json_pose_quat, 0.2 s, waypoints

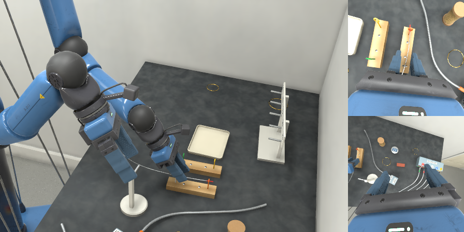R 538 -256 374, 57 -5 -82, 34 -90 29, 94. L 577 54 62, 57 5 -82, 10 -100 0, 28. Base. Camera 797 -855 1006, -22 76 -61, 95 31 5
{"right": {"position": [0.538, -0.256, 0.374], "rotation": [0.091, 0.931, 0.208, 0.285], "gripper": 0.094}, "left": {"position": [0.577, 0.054, 0.062], "rotation": [0.013, -0.952, -0.047, -0.301], "gripper": 0.028}, "base": [0.000, 0.000, 0.000]}

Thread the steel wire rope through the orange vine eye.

{"right": {"position": [0.539, -0.256, 0.375], "rotation": [0.092, 0.930, 0.213, 0.285]}, "left": {"position": [0.577, 0.054, 0.061], "gripper": 0.000}}
